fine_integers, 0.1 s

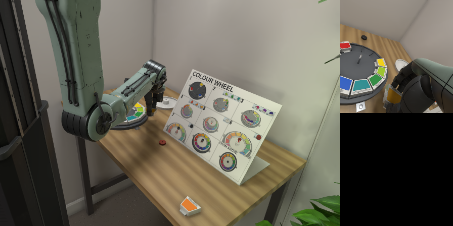R 234 442 93, -4 7 -100, 15 99 6, 35, tips 19 27 149, 31 81 150, 8 81 150, -14 51 67. Base. Camera 239 -565 615, 7 88 -47, 100 -5 5
23406,44166,9304,-2303,-30858,-1031,3492,1947,2691,14862,3070,8103,14992,833,8081,14998,-1373,5103,6737,0,0,0

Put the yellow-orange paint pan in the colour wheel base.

20593,49533,9198,-3378,-30952,-1590,1997,2068,4303,14553,2971,7266,14800,796,7322,14765,-1371,5107,6730,-10,-1,1
